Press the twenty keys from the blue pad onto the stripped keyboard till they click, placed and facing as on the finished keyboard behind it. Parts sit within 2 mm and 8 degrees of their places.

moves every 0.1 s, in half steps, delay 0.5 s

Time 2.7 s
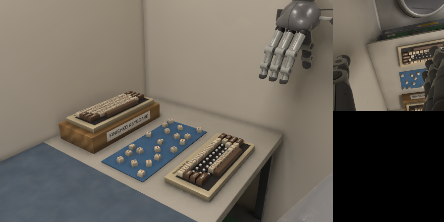C524 R588556449500600500423500436153t500408676i530590678m500590678r470590678e590450357

hold
Ri500503499r500503499
Ri500513494r500513494
Ri500520490r500520490
Ri500528483r500528483
Ri500522485r500522485
Ri500512491r500512491
Ri500506495r500506495
Ri500503497r500503497
Rt500501500m500499500
R486502495500498500500t500509500i500502498m500491500r500502498
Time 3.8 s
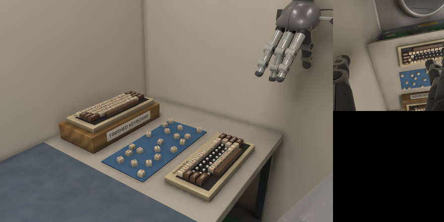C524 R588556449500600500423500436153t500407676i530615665m500590678r470615665e590450357

R464506485499494501500t500512500m500488500
R437510473499490501500t500511500m500489500
R413514464499486501500t500509499m500490499
R402516458499482501500t500508499m500490499
R397518457497482503500t500507499m500489499
R397518457497482503500t500506500m500488500
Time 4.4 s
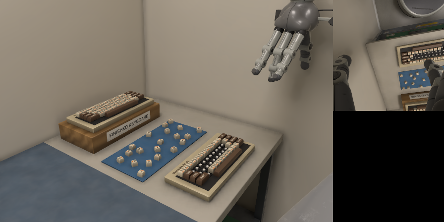C524 R586557448500600500424500435149t500412677i530621660m500584679r470621660e590450357

R399518458497482503500t500507500m500487500
R397518457497482503500t500508500m500487500
R400518457497484503500t500509500m500488500
R413516464497486503500t500509500m500488497
R433512472497488503500t500509500m500488492
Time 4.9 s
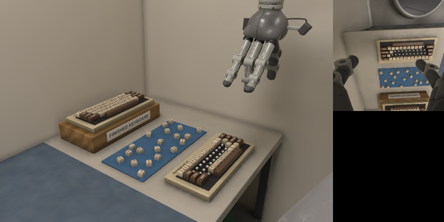C524 R561561437498600498434497425118t500426676i530622660m500567678r470622660e583448353

R460508484t500509500m500487487
R486502495499498501500t500510500m500487486
Rt500510500m500489490
Rt500510498m500490495
Rt500511491m500491498
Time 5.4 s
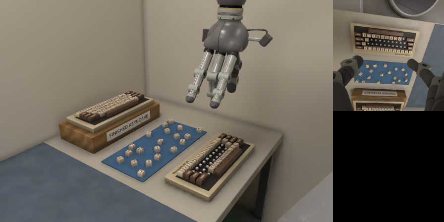C524 R535566426497600495446495416088t500436676i530622660m500547676r470622660e577447353

Rt500512487m500488500 B501500498
Rt500512484m500495500 B504500488
Rt500512489m500495500 B509500472
R501502501t500509494m500496500 B513500463
Rt500507498 B512500467
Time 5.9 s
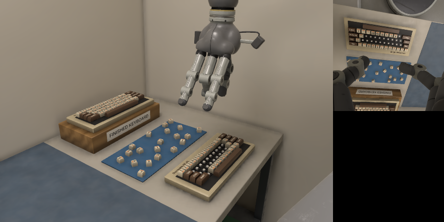C524 R531566425497600495448494415052t500452674i530622660m500527660r470622660e576448355

Rt500505500 B506500483
Rt500505501
Rt500506501
Rt500506500
R499500501t500506500
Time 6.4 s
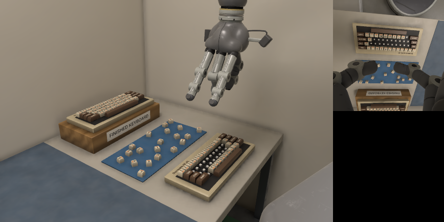C524 R539567432496600495441494419028t500468657i530622660m500519660r470622660e577448358

Rt500500499m500500499
Rt500502499i500502498m500496498r500502498
Rt500502500i500503497m500501500r500503497
Rt500502499i500502498m500498499r500502498
Rt500502500i500505496m500502501r500505496
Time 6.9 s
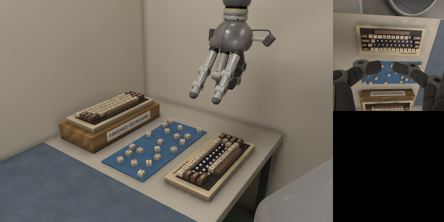C524 R541567433496600495440494420019t500476658i530622660m500518660r470622660e578448359

R497500500
R483504509i500503497r500503497
R466510518
R443516528t500501500
R424520538
R416524541
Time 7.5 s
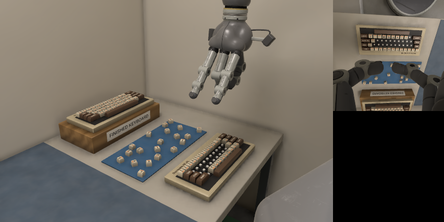C524 R540566433496600495440494420014t500479657i530622660m500516659r470622660e578448359

R416524541
R416522541
R417522540
R416522541
R417522540
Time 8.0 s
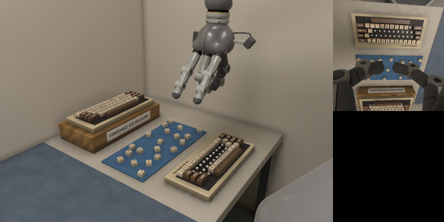C524 R528570439496600494440493420015t500480658i530625657m500518660r470625657e575452369

R433518532
R452514524
R476506513
hold
hold
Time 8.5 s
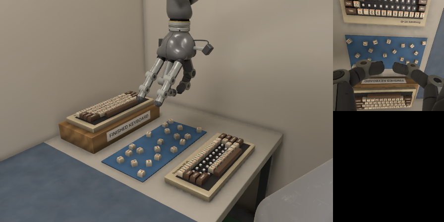C524 R505576451497600494440493420014t500480657i530625657m500518660r470625657e564465386

hold
R491536495501502501500
R483572489500506500500
R476584482500510500500
R471578478500512500500
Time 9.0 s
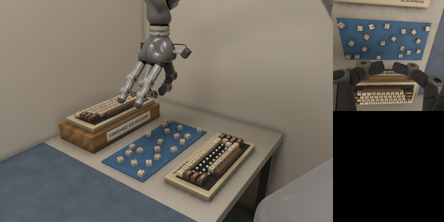C524 R494579456497600494440494420014t500480657i530625657m500518660r470625657e557472392

R468574475501512501500
R466574475501512501500
R466564475500510500500
R468552478500510500500
R476540482501510501500
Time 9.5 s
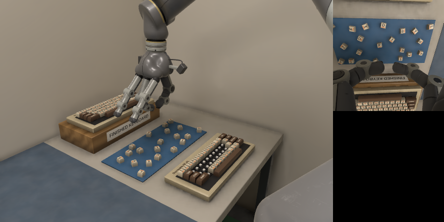C524 R490594454496600495435494424014t500480657i530625657m500518660r470625657e552478396

R483530486501506501500
R491514495
R497504497500502500500
hold
hold
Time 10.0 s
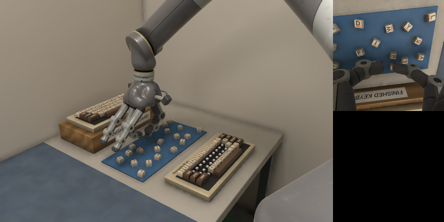C524 R481610448496600495428494431014t500480657i530625657m500518660r470625657e546484399

R500510500500498500500
R500520497
R499524499500498500500
R500518500
R500512500
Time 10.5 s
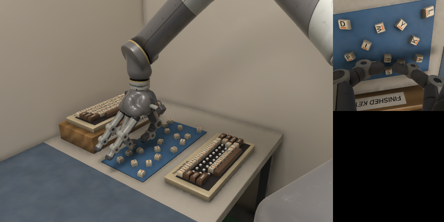C524 R479614446496600496426494433014t500480657i530625657m500518660r470625657e543486399

R500508500
hold
hold
hold
Rt500505500m500495500
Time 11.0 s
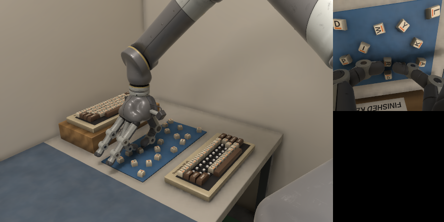C524 R479619446496600496427494432014t500480657i530625657m500518660r470625657e542488400

hold
Rm500495500
Rt500499500m500499499
Rt500500499i500497503m500497498r500497503
Ri500494505r500494505
R501490499t500501499i500493506m500497499r500493506
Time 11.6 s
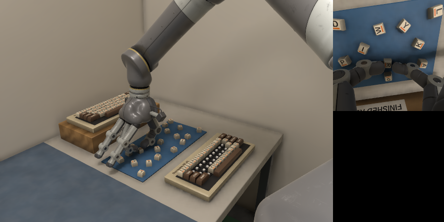C524 R479620446496600496427494432011t500482658i530625657m500516660r470625657e542489400

R500474500
R513456495500510500500i500495504r500495504
R535444484500530500500
R564452470500552500500
R590474459499572501500
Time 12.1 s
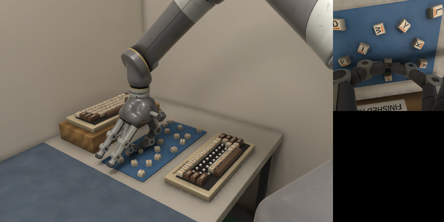C524 R479620446496600496427494432009t500482658i530621660m500514660r470621660e542489400

R604492453499586501500
R607498453499590501500
R608500451497590500500
R606500450499588499500
R594504457499578499500
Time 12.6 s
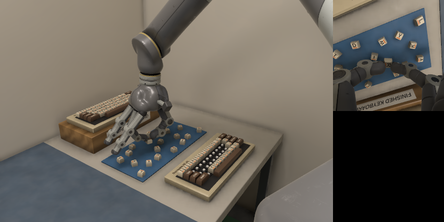C524 R489608441494600498410494457009t500482658i530615665m500514660r470615665e548477394

R570510467500560500500
R543512481499538499500
R517508491
R503502497499502499500
hold
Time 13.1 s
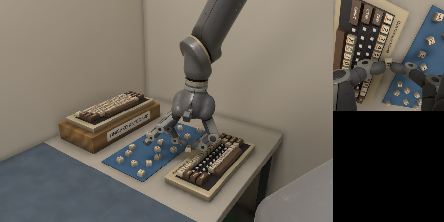C524 R518608428493600503408492539009t500482658i530615665m500514660r470615665e556460379

hold
R499512501
R500522500
R500522500
R500512500
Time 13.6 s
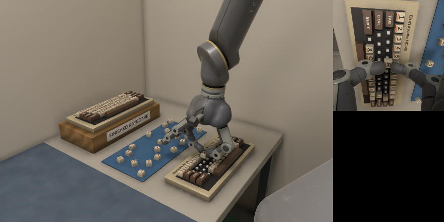C524 R526610424494600504420493560009t500482658i530615665m500514660r470615665e557457375

R500504500
hold
hold
Rt500501500m500499500
Rt500501500m500499500
R500498500t500498500m500502500
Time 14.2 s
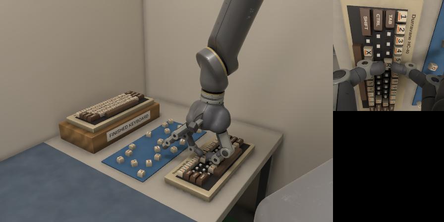C524 R526614424494600504420493560009t500482658i530615665m500514660r470615665e556460378

R497492500499500499500t500499500i500502498m500503500r500502498
R497490500i500505496r500505496
Ri500507494r500507494
Ri500507495r500507495
Ri500505496r500505496
Ri500503497r500503497
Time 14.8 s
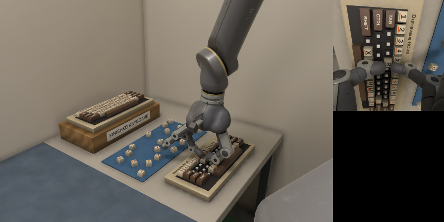C524 R526614424494600504420493560009t500482658i530615665m500514660r470615665e556460378

Rt500505500i500502498m500494499r500502498
Ri500501499r500501499
Rm500495500
Rt500504500m500495500
Rt500503500m500495500
